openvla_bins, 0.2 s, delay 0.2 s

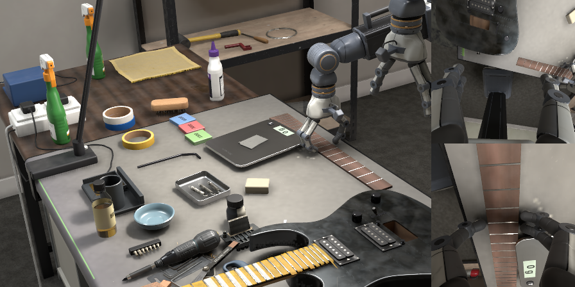R 285 6 1890, 8 89 45, -90 26 -36, 54, tips 0 -36 134, 12 35 136, -12 35 135. L 385 -92 1478, 7 89 45, -60 -32 73, 126, tips 0 75 145, 12 -74 147, -12 -74 147. Camera 890, -7 -89 -45

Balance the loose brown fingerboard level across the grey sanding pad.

128 127 128 128 128 128 98 128 132 125 128 125 126 128 125 125 128 128 128 128 128 128 255 128 128 128 128 128 128 128 128 128
